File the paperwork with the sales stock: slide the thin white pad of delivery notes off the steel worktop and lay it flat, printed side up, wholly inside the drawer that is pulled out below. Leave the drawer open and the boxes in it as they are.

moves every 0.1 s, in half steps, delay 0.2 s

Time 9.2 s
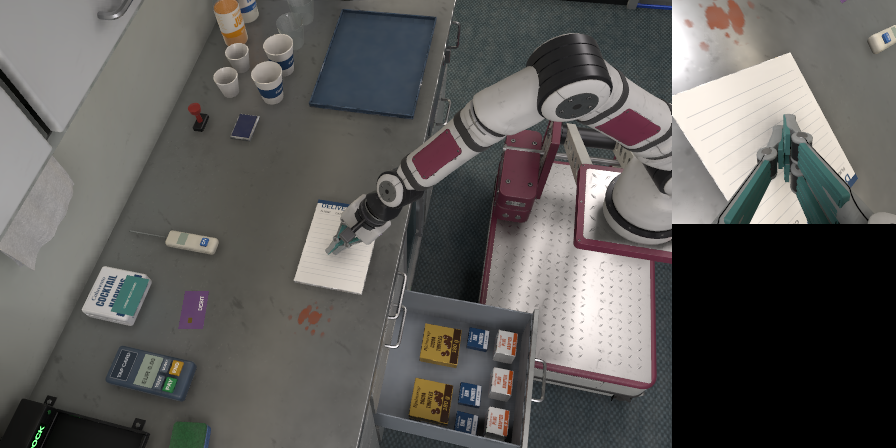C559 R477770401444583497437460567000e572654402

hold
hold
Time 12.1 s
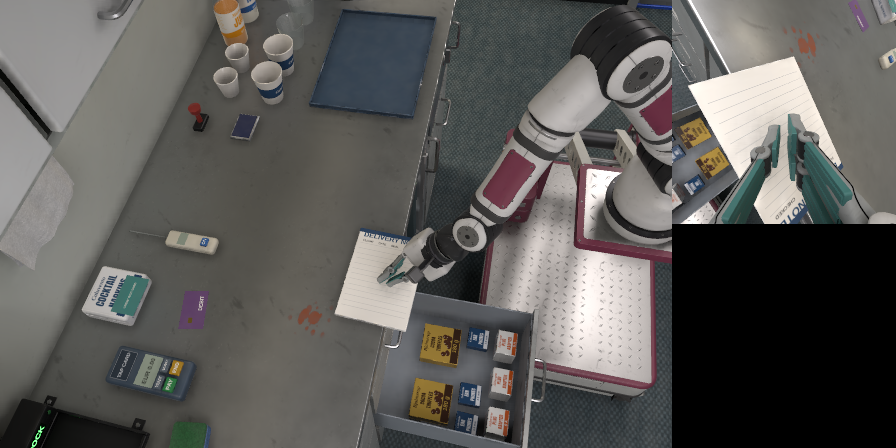C559 R506765380436577504441448562011e586643400

R554496491533498534509
R554496491533498534500
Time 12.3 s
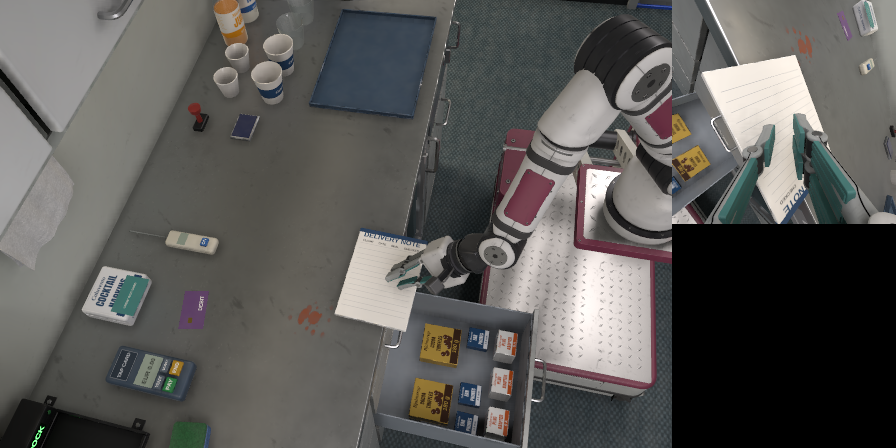C559 R512765379428568512448434555025e587644396

R552496494535498534508
R543506495535498534500
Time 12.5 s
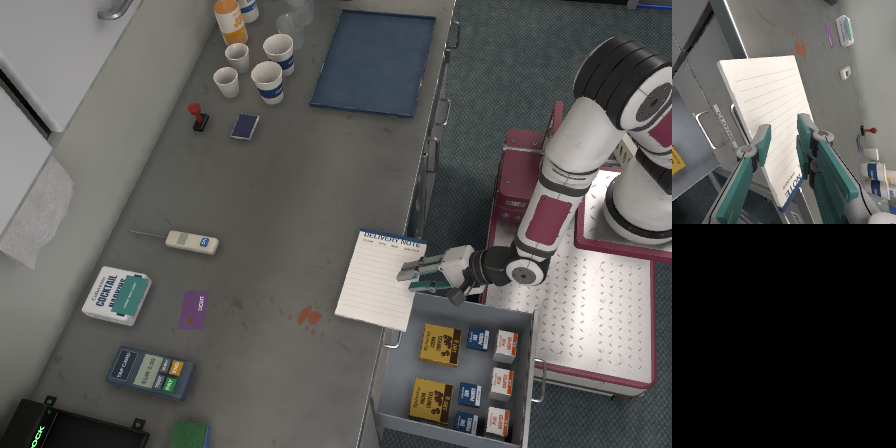C559 R519765377418553521459419543034e585649384

R533518497533498536506
R516532501533498536500
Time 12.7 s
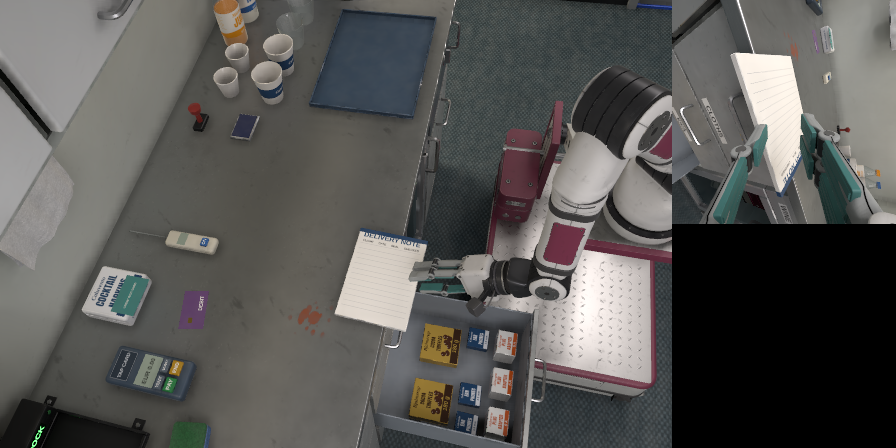C559 R525765376412539525469410531042e582656374

R500542502533498534500
R485542504526498527500
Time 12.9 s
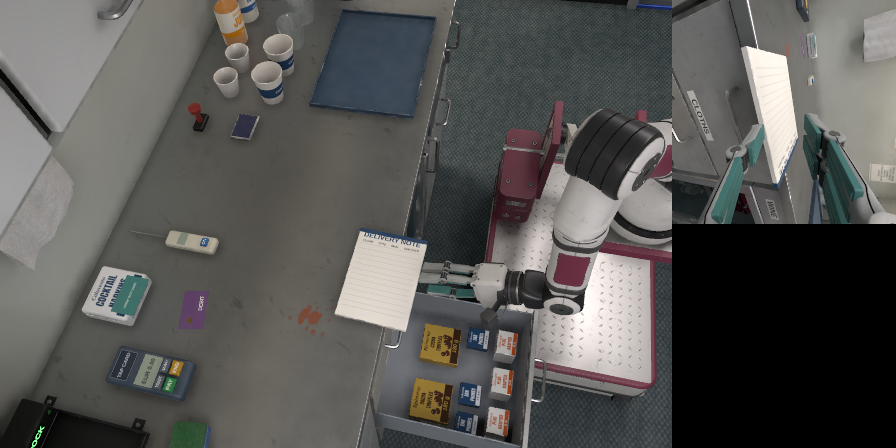C559 R527767376408528528478405522047e580661368

R476532508519498519500
R463516514510500512500
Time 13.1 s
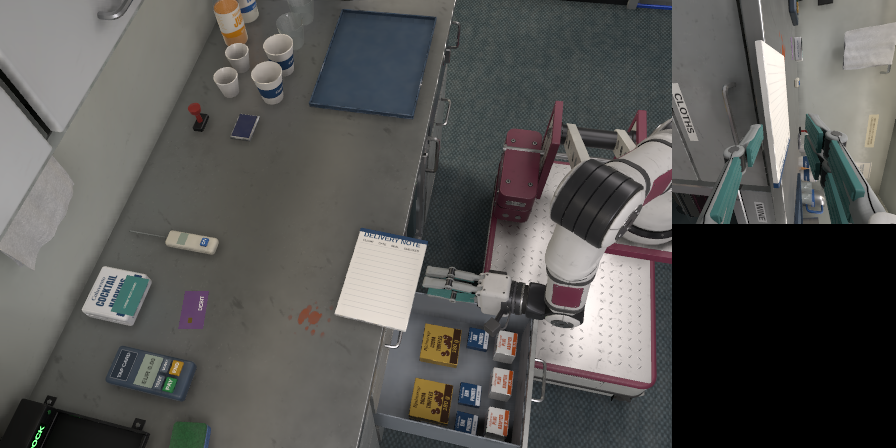C559 R527771376405513529490401510047e577675358

R453506517505500505497
R455500517
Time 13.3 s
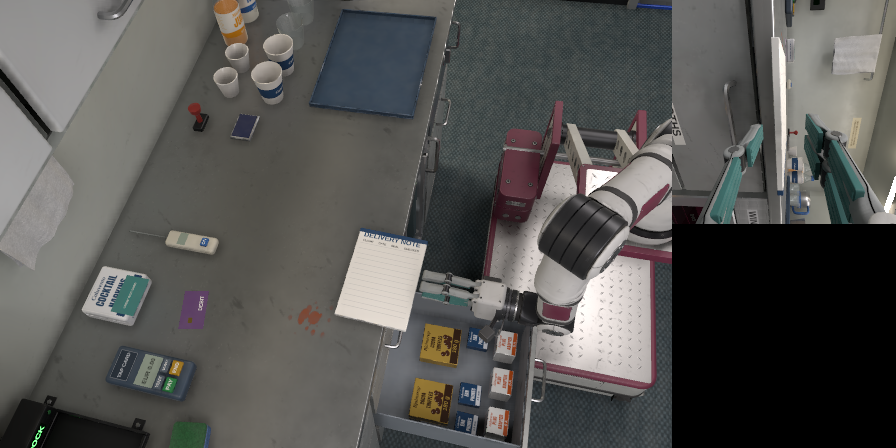C559 R524776377404502529498400501047e573688353

R466498513
R481496507
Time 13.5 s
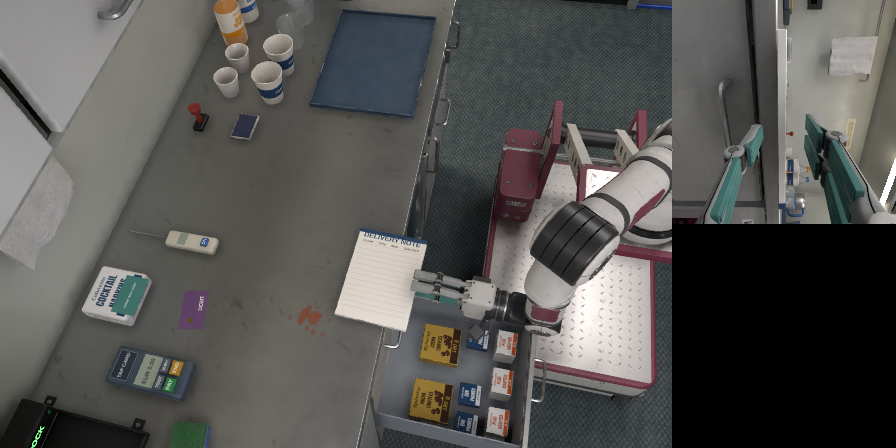C559 R518776379404500529500400500045e571688355

R493496503
hold
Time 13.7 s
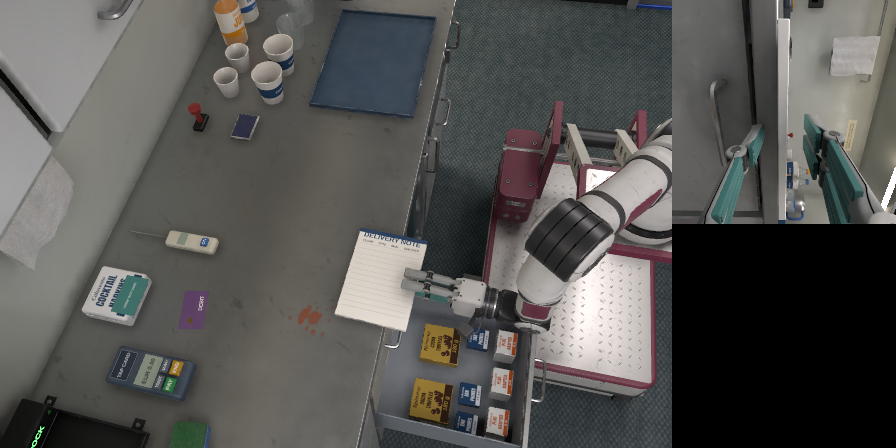C559 R515776380404500529500400500044e571688355

hold
hold
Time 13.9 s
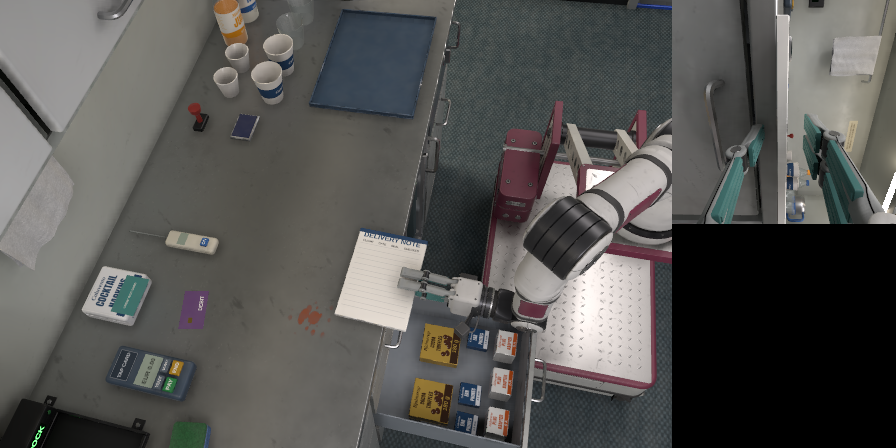C559 R514776380404500529500400500044e571688356

hold
R502496500500500500460
R502496500500500500460
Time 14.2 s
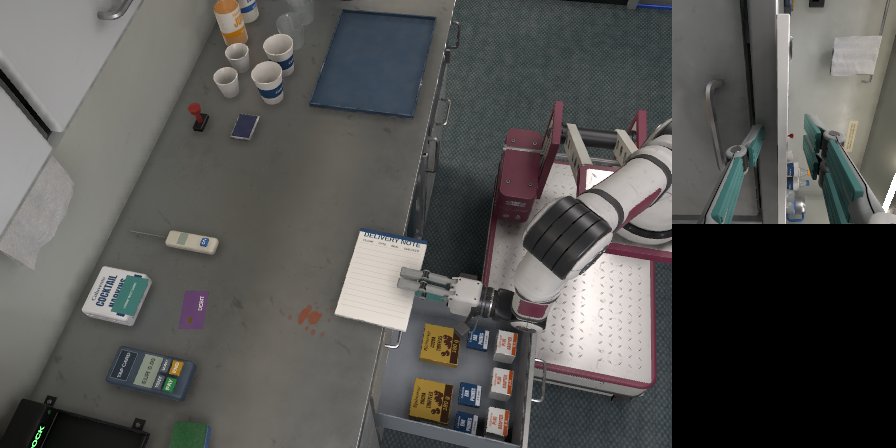C559 R514776380404500529500400500044e571688356

R502498502500500500460
R502498502
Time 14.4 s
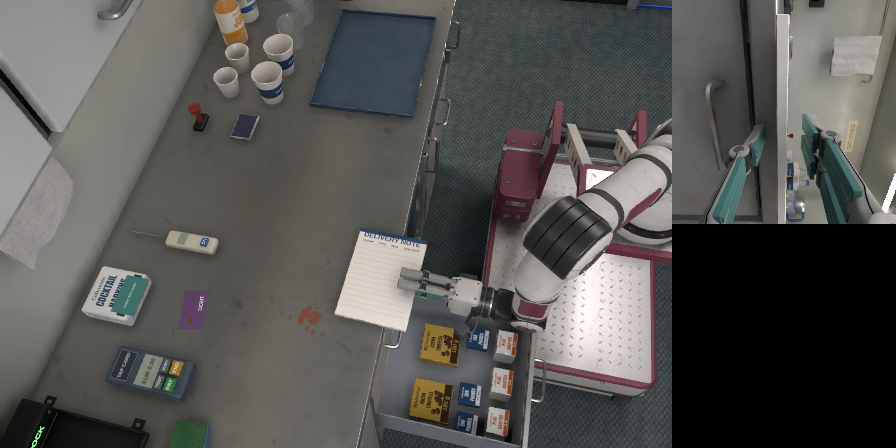C559 R514776380404500529499400500031e571688356

hold
hold
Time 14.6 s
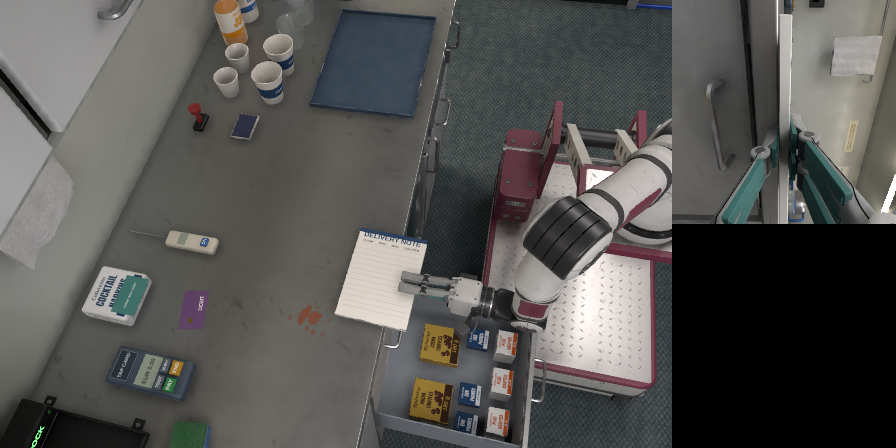C559 R514776380404500529499400500008e571688356

R506486501498500498500
R514470498497500493500
R525456496496500485500e522428528
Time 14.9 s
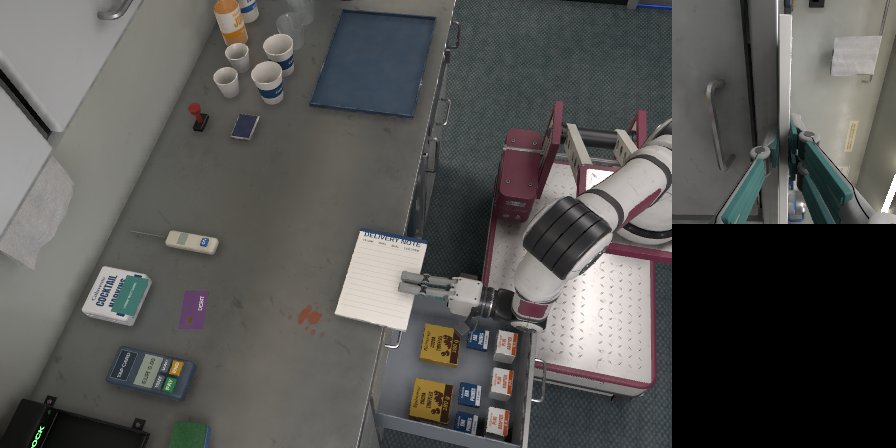C559 R514776380404501529499400500008e571687356

R535450494494500477500
R544448493491500470500
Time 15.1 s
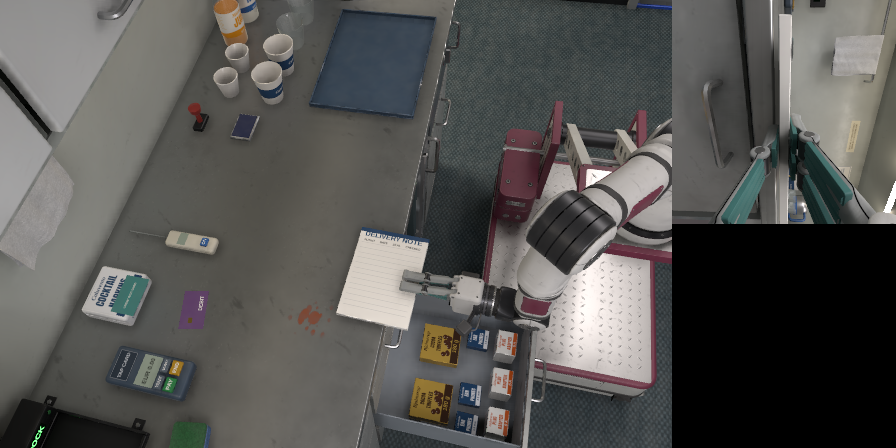C559 R516774380404504529497400501008e572683357

R550448492490500464500
R554448491489498458500
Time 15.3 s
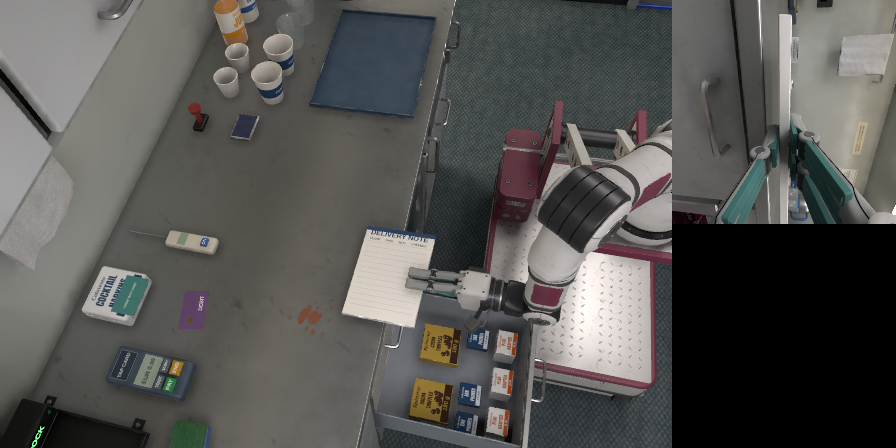C559 R520768378406516529484401505009e579666365

R556450493489498458500
R556450493489498458500
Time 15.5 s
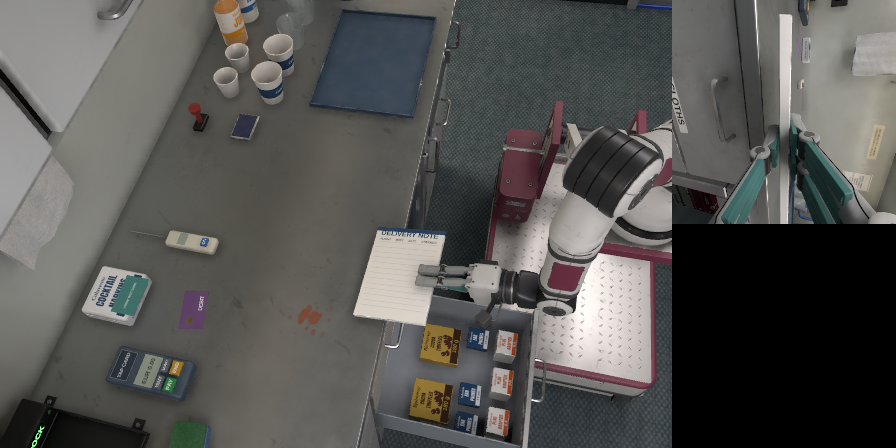C559 R525764378408527528474404508009e583659369

R554450491489498458500
R548472490488498460500
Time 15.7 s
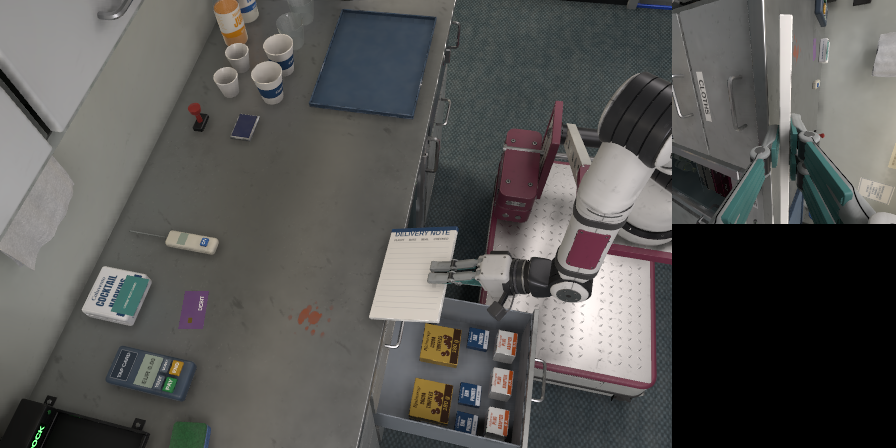C559 R531758377414544526458410512009e594646378

R536512490490496464500
R517554493492498472500
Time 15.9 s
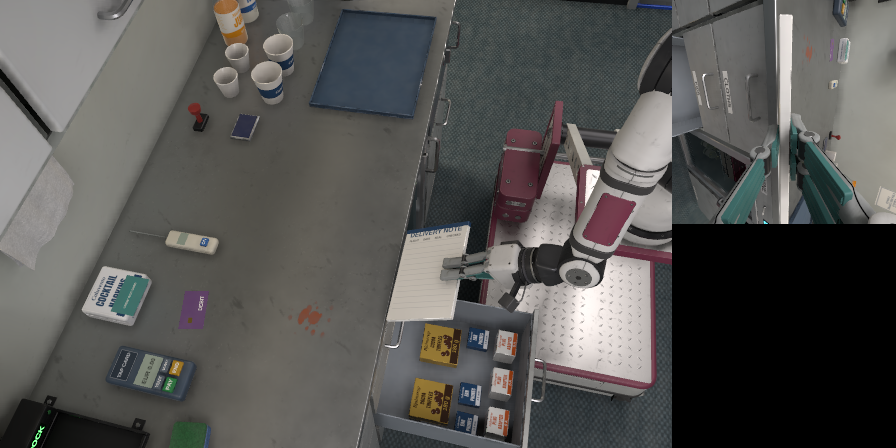C559 R537753375422558523444419515009e606636388

R502584498495500483500
R496598501498500489500e405552460
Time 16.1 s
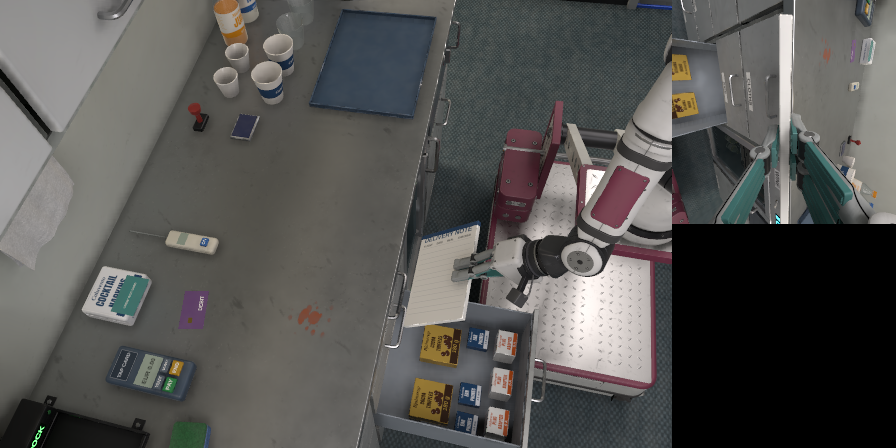C559 R541754374431570519433428518009e611633393

R494602501498498489500
R494602501498498489500
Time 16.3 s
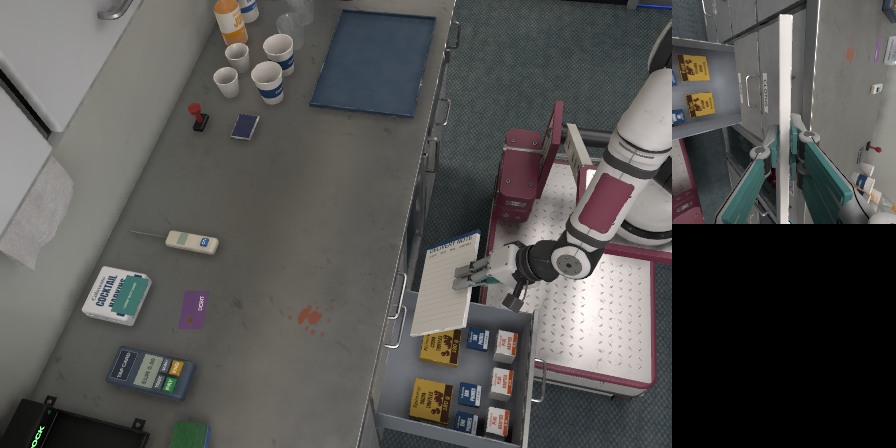C559 R541764374436575517428434519009e604636389

R494602501498498489500
R494598501497500491500
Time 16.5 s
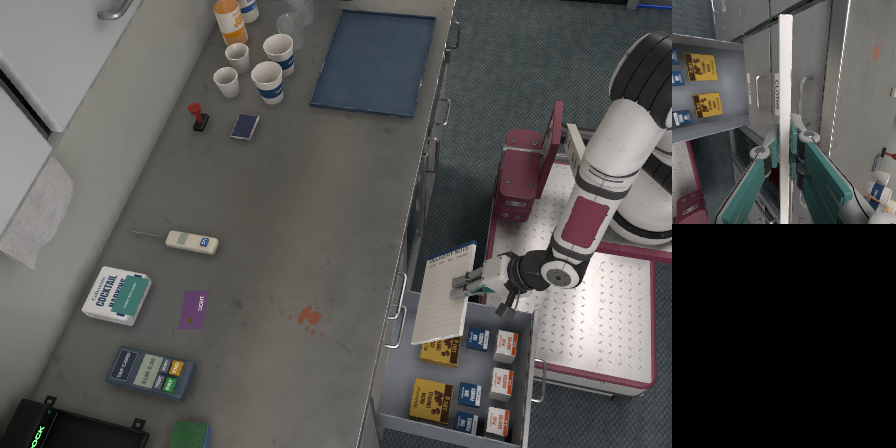C559 R541775374439578516425437519008e592643385

R494592501497500491500
R496578501497500491500
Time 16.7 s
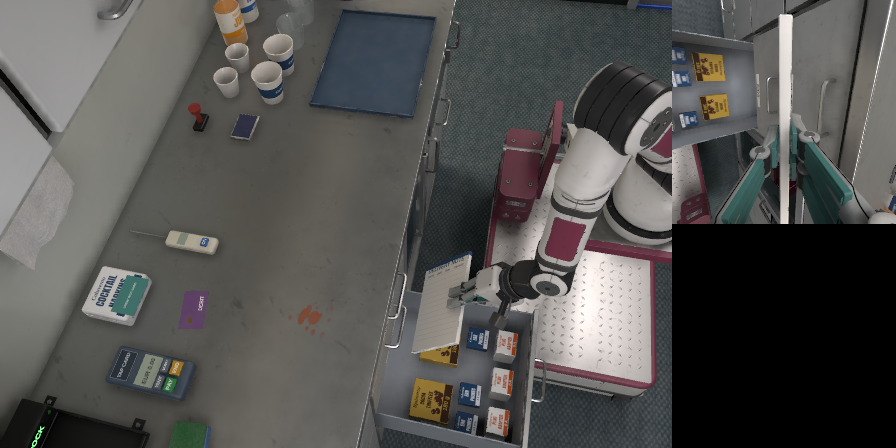C559 R540787374442580515422440519008e583652382

R498558502497500493500
R500532502
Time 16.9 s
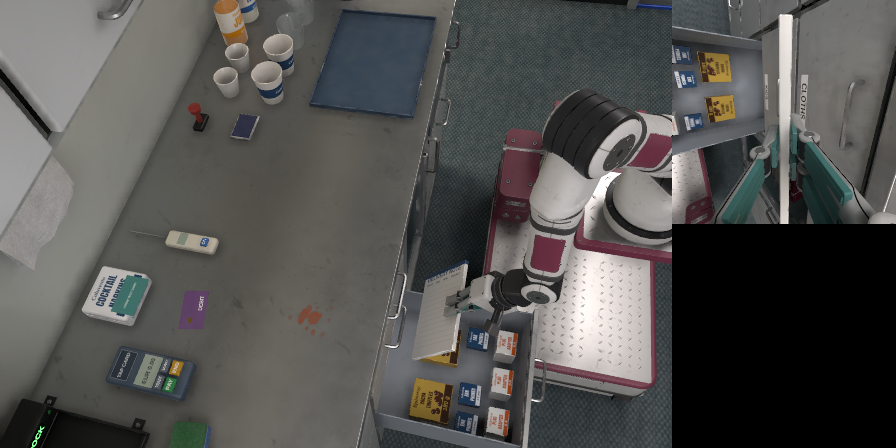C559 R539801374446583514420444520008e571664379

R502510500e485514506
Re492502509
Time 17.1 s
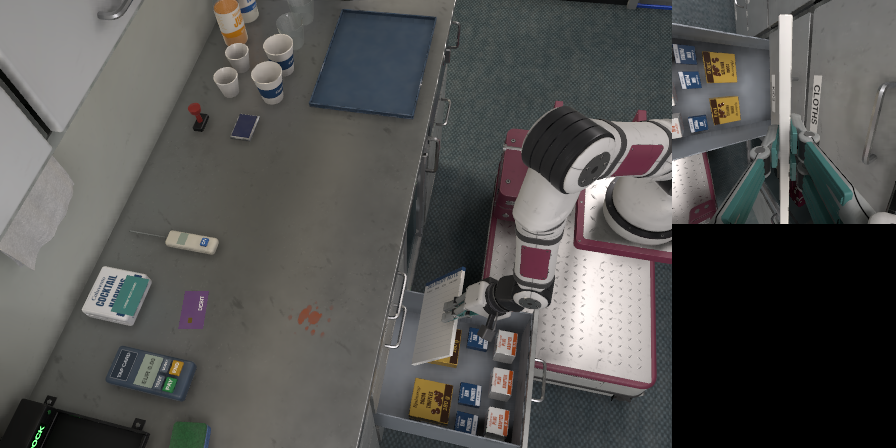C559 R538807374448584514419446521008e568668379

hold
hold
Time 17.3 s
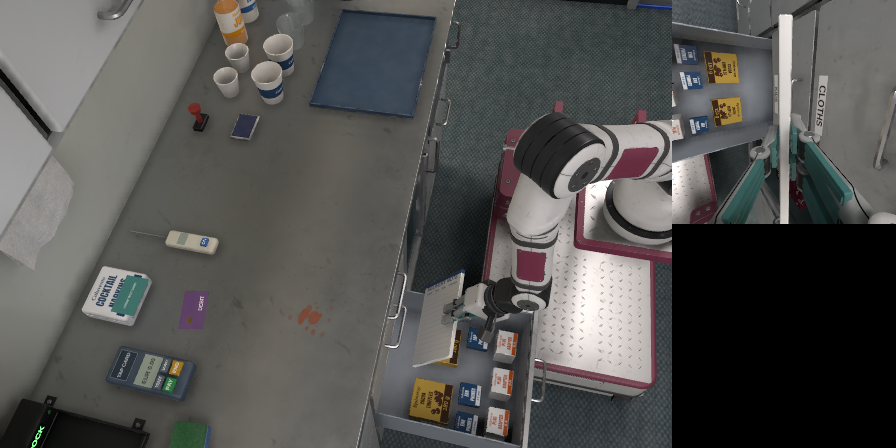C559 R539808374448584513419446521008e567669379

R500498500e503502492
R500510498e508510477
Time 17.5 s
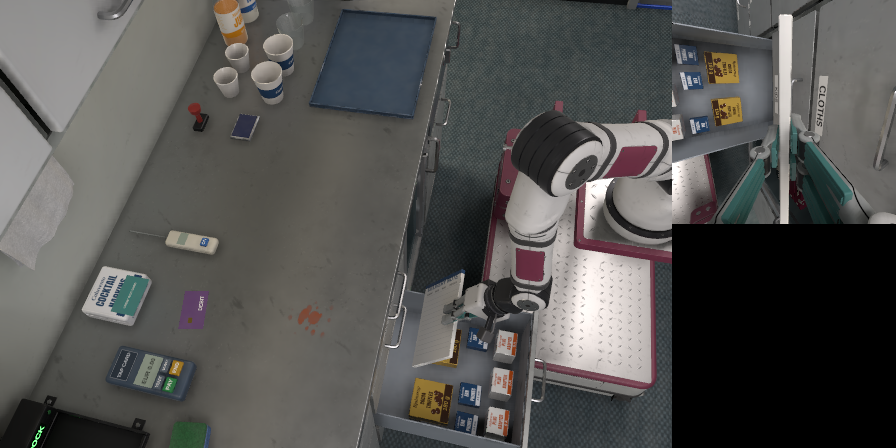C559 R539807374448584513418446521008e567669380

R499524496e505524468
R501538496e499538467
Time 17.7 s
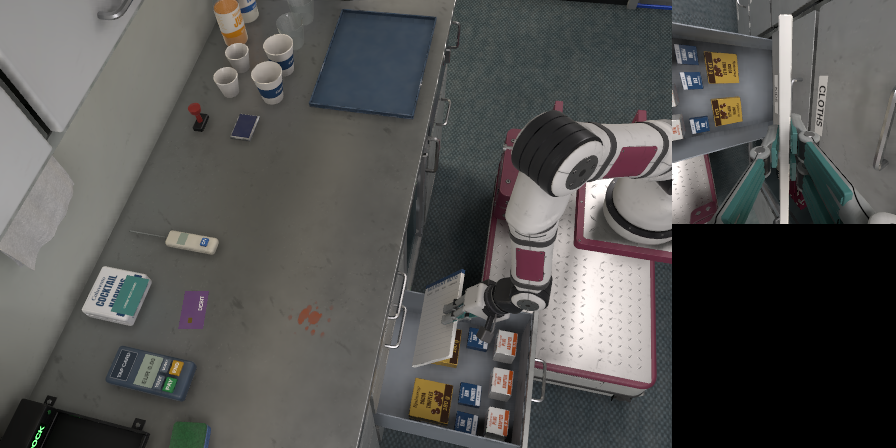C559 R538808374448584513419446521008e567669379

R502548500e491548468
R502550500e488550472
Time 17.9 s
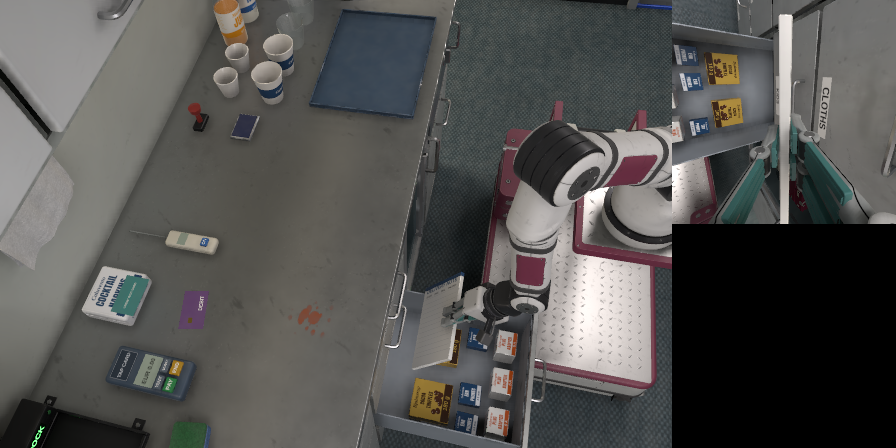C559 R538811373447584513419446521008e568672376

R502544502e489546480
R502538502e490542484
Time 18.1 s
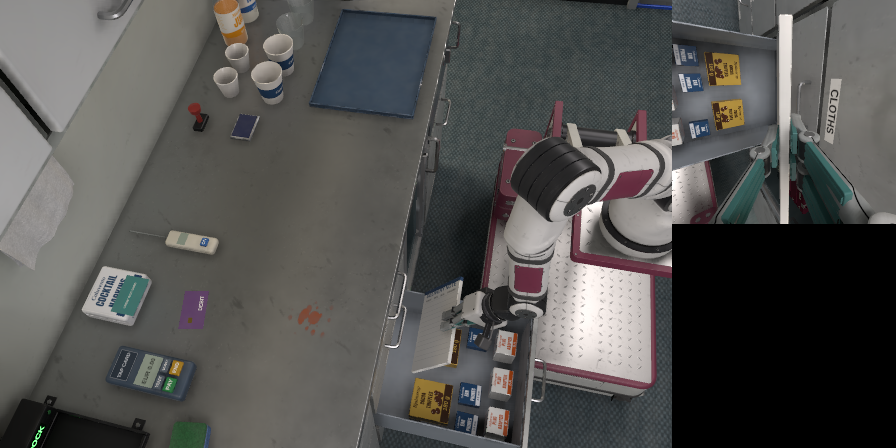C559 R538817373447584513419446521008e567677372

R502534502e494538487
R501538504e492540487
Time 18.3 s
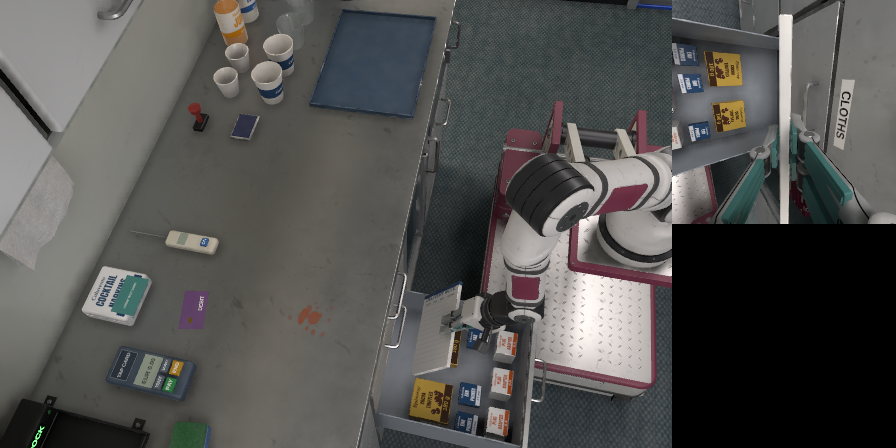C559 R538823373447584513419446521008e565685369

R501540504e490544486
R503534505e494538489
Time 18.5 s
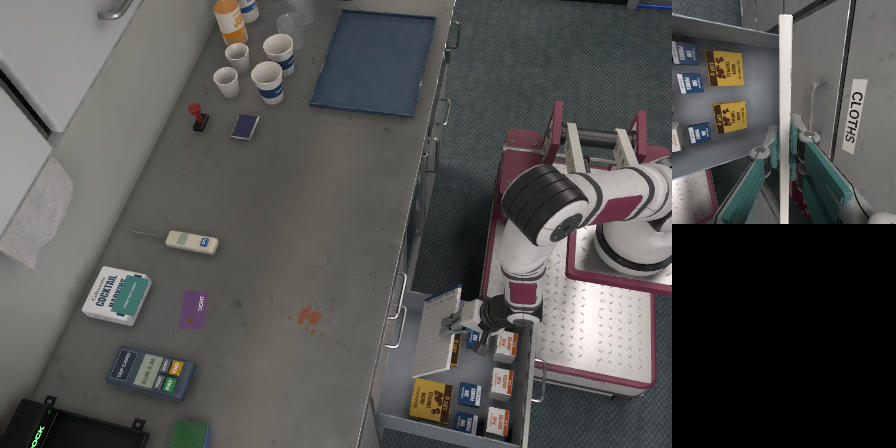C559 R538827373447584513419446521008e564687369

R503522507e501524494
R501506506500500500500e502510498
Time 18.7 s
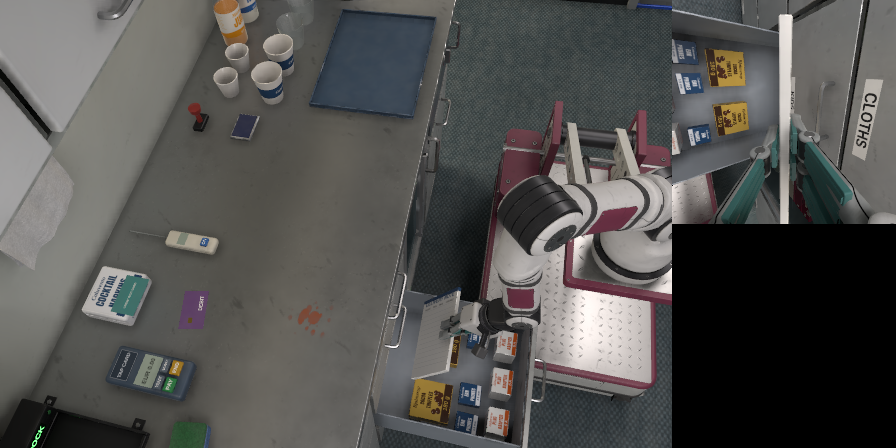C559 R538833373447584513419446521008e563694367

Re502500498
hold
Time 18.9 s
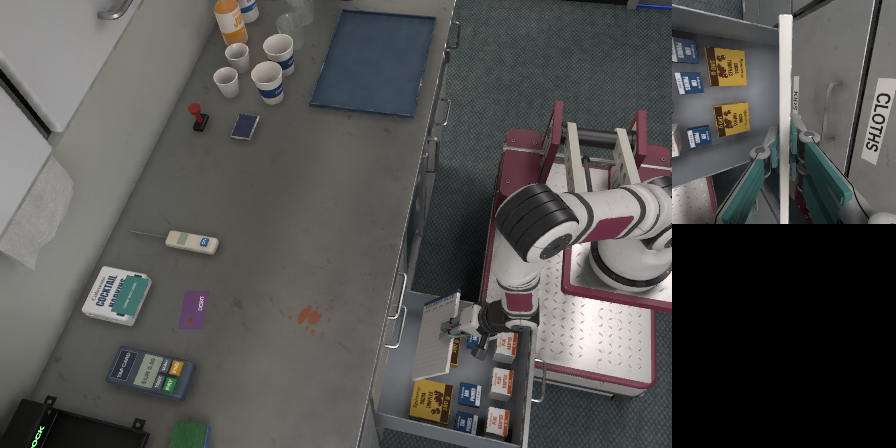C559 R538835374448584513418446521009e563695367

hold
R502514500501500504500
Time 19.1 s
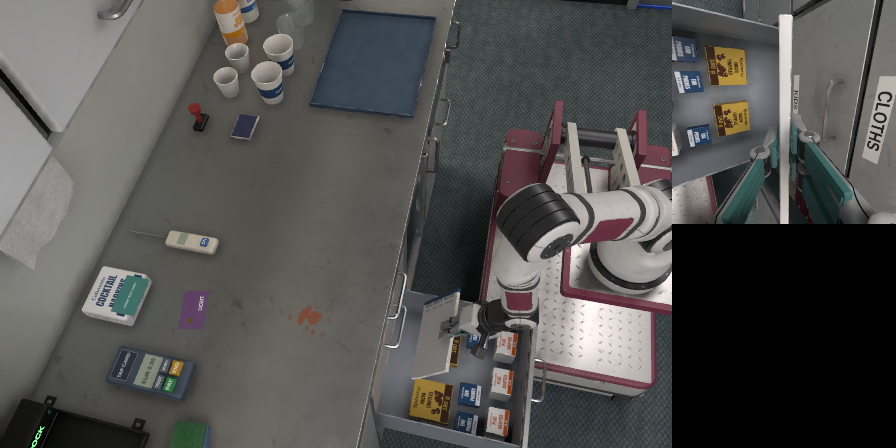C559 R538835374448584513418446521009e563695367

R502534500501500506500
R502558498502500511500
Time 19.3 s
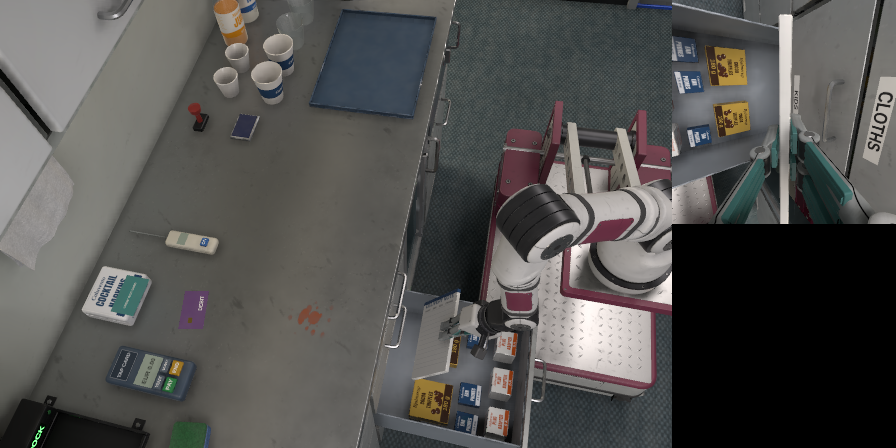C559 R538835374447584513419446521009e562697366

R500576498502500512500
R501588496504500515500
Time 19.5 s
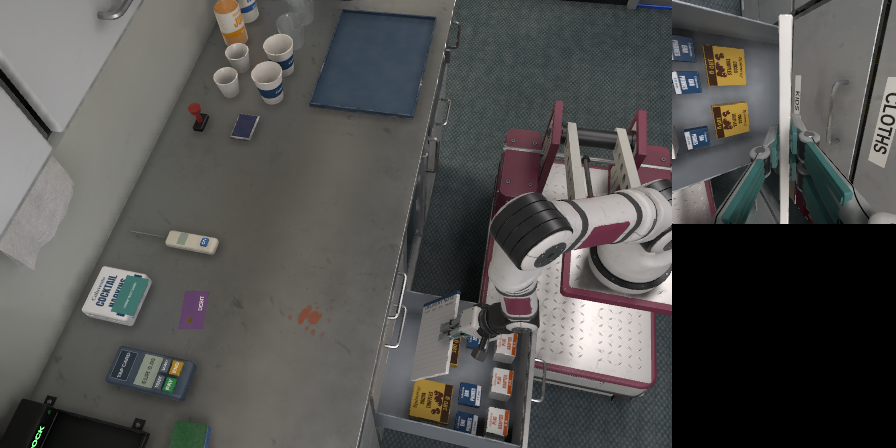C559 R538839374446583514420444520008e560700365

R500594498504502515500
R496596499503502517500
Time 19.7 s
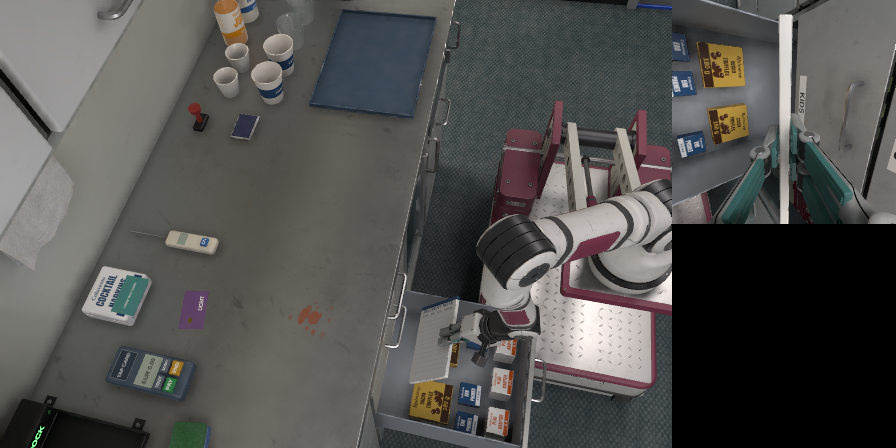C559 R538850374441579515423439519008e553720358

R489594502503500517500
R479592505503500517500
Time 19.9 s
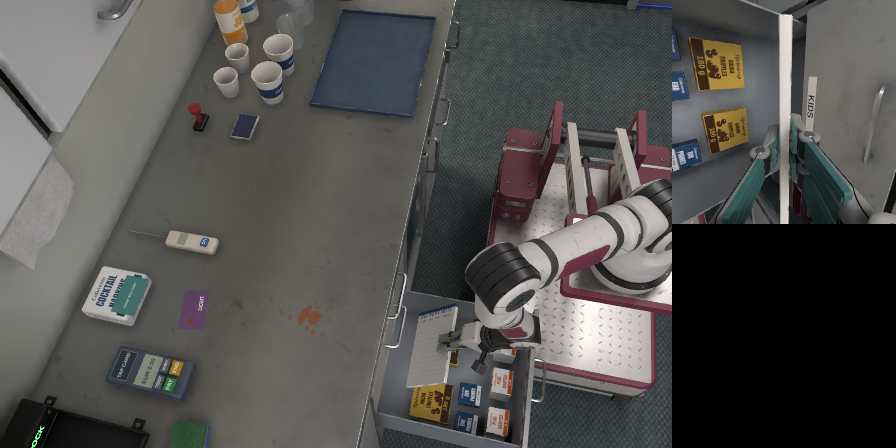C559 R538859373438576517426435519008e552727356

R466588511505500519500
R453582513505500519500
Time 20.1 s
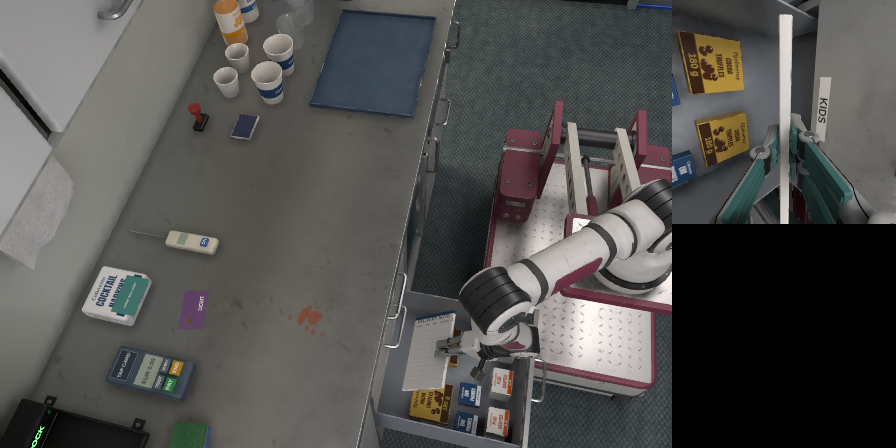C559 R536872374432571518431429518008e551749352

R445578513503500519500
R441574515503500519500
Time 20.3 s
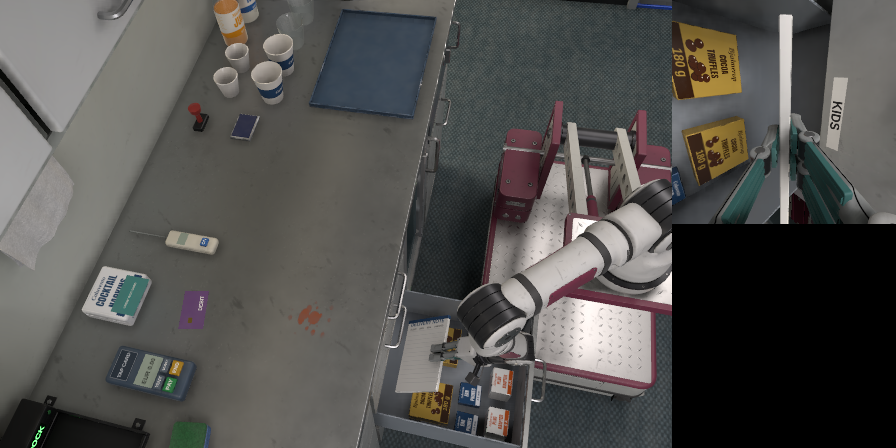C559 R532882375427565520437424516008e552761351

R443572515505500517500
R447568516506500515500
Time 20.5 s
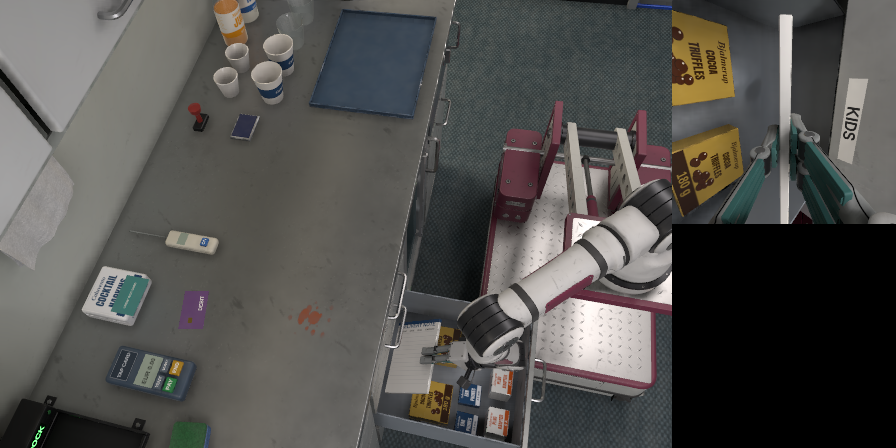C559 R527889376423561520441421516008e552767352

R453558513502500512500
R464544508501500508500
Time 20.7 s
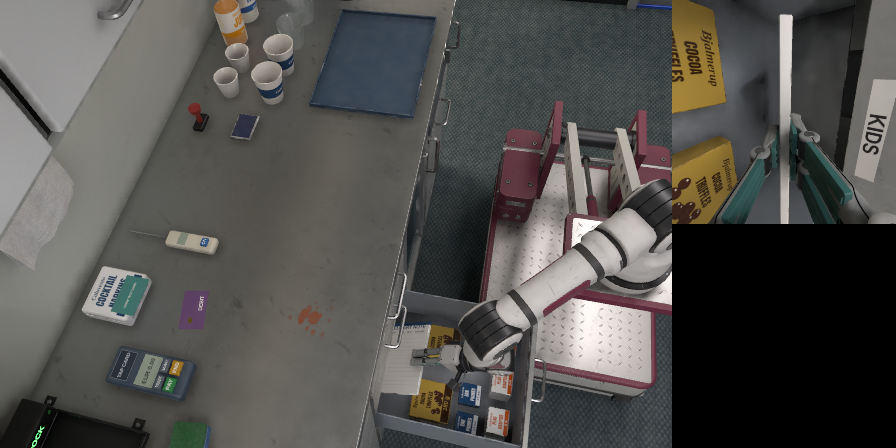C559 R519900378419554522448416514008e555782354

R475526506
R487512504
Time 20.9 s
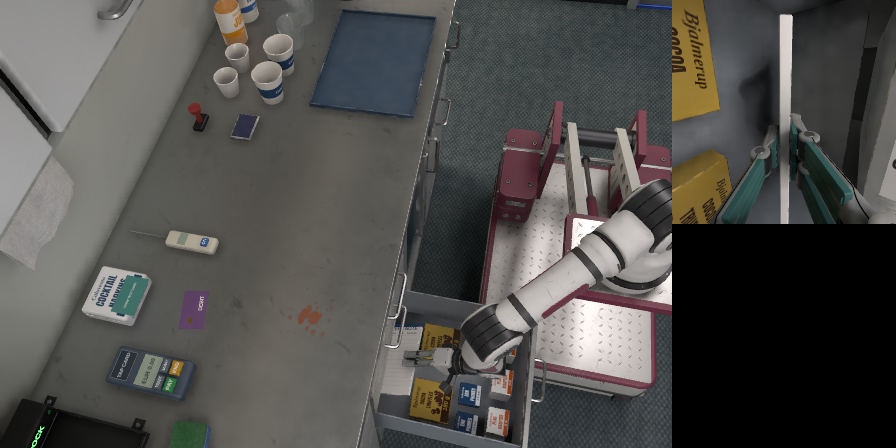C559 R516905379417551522451414513009e556786356

hold
hold
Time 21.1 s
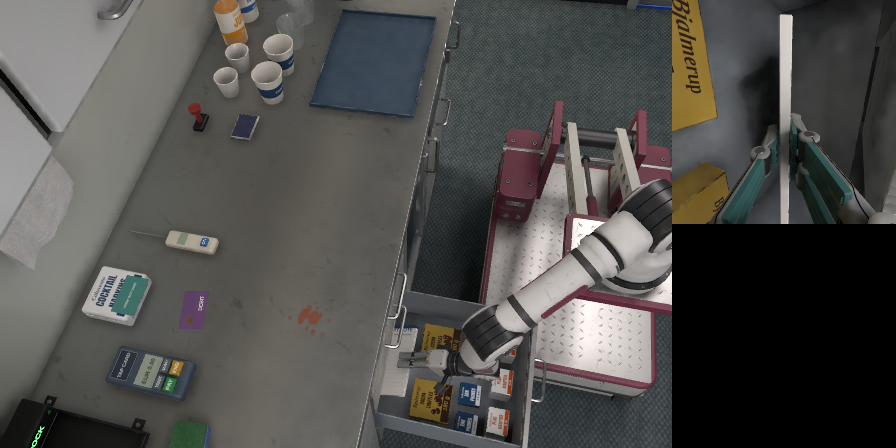C559 R512909380416550522452413513009e557791357

R500494500
hold
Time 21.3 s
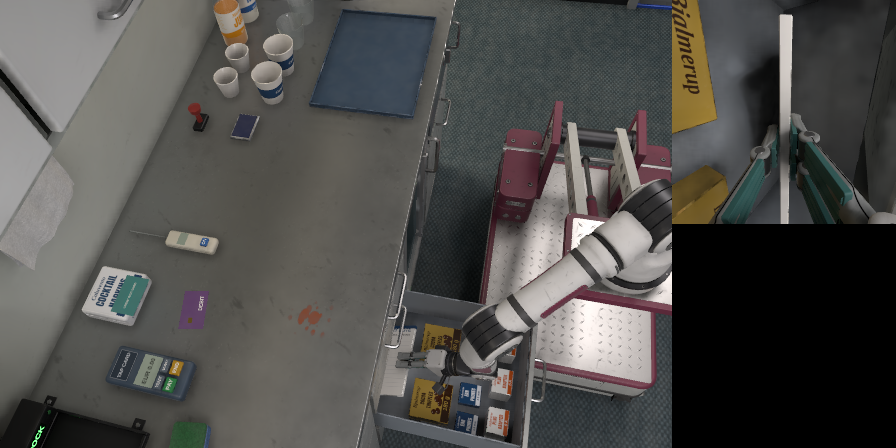C559 R512910380417550522451414513009e557791357

hold
R500496500
R498496500
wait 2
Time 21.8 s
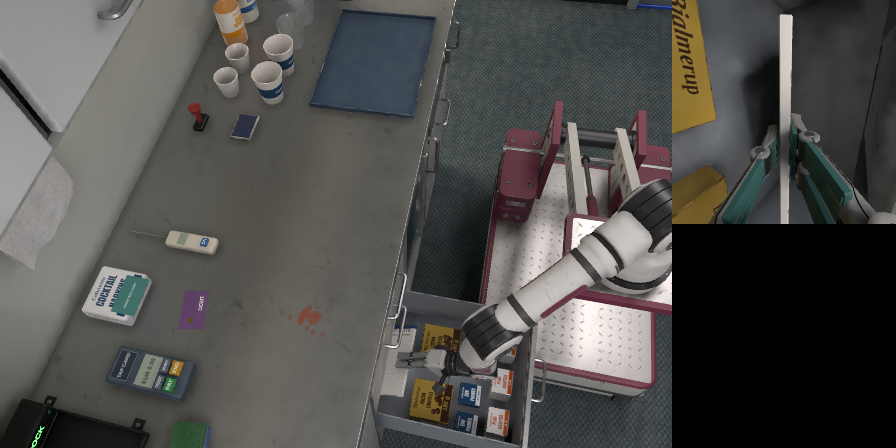C559 R512910380417550522451414513009e557791358

hold
R500496502
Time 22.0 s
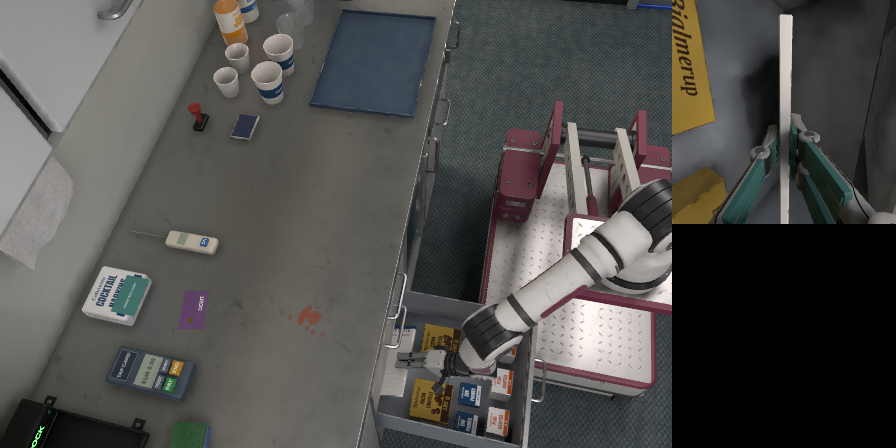C559 R512910380417550522451414513009e557791358

R499498504
R497502506
R497504506
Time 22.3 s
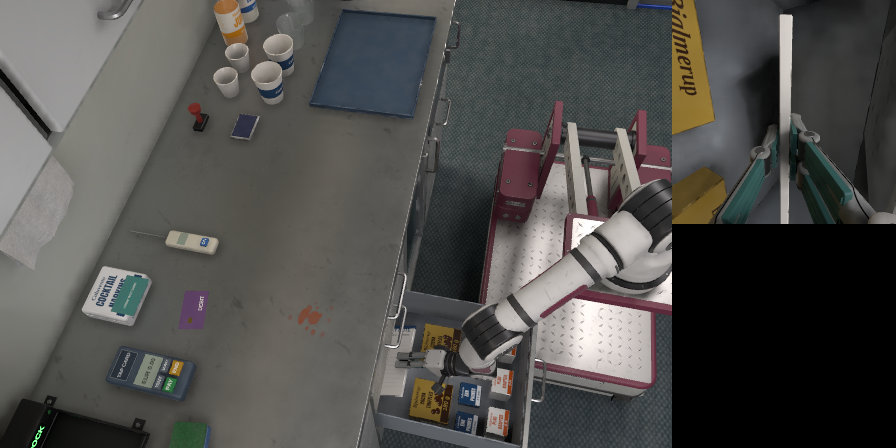C559 R512910380417550522451414513009e557791358

R499502504
R500502502
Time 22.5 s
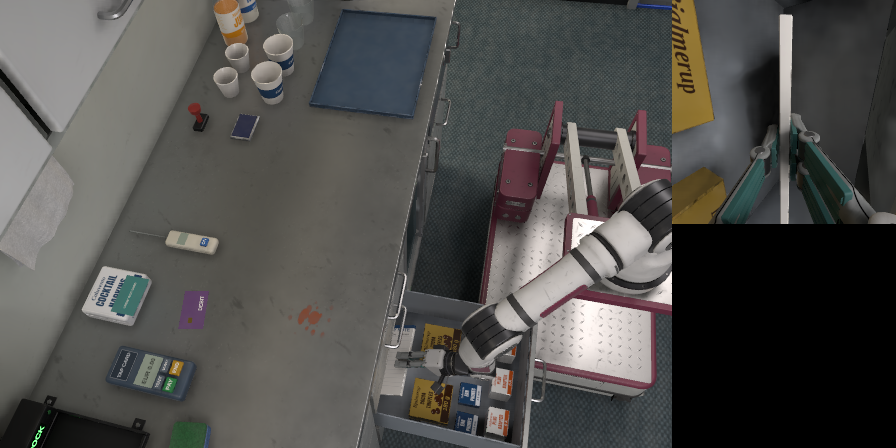C559 R511911381416550522451414513009e557792358

R500504500
R502506500
